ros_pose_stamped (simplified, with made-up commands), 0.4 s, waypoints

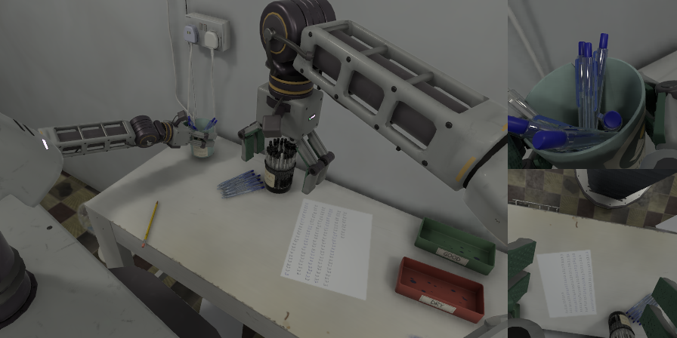R 428 -39 392, 0 0 -100, 0 100 0, 112. L 736 480 80, 90 -15 -41, -16 -99 1, 82. Camera 30 -288 770, 61 47 -63, 63 -77 4
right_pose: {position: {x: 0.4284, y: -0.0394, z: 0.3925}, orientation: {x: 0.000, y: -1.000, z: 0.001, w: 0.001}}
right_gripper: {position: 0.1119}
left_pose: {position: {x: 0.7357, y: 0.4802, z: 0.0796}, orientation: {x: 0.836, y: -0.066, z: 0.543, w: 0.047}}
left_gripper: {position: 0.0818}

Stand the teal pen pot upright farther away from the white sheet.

right_pose: {position: {x: 0.4284, y: -0.0397, z: 0.3925}, orientation: {x: 0.000, y: -1.000, z: 0.000, w: 0.001}}
left_pose: {position: {x: 0.7369, y: 0.4839, z: 0.0684}, orientation: {x: 0.836, y: -0.065, z: 0.543, w: 0.046}}
left_gripper: {position: 0.0780}
